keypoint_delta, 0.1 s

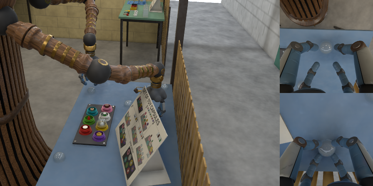R 123 924 1425, 0 100 0, 73 0 69, 45, tips 0 -31 178, 34 0 178, 0 34 178, -32 0 178. L -279 868 1701, 0 100 0, -69 0 72, 70, tips 0 45 179, 45 0 179, 0 -45 179, -44 0 179. Base. Camera 950, 2 49 87, 100 -5 0

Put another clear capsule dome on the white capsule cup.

R498491500511501510489501489t500507497i491500496m501489495r508500497 L500500500500500500500500500t500500499i500500500m500500500r499500500 B500500500
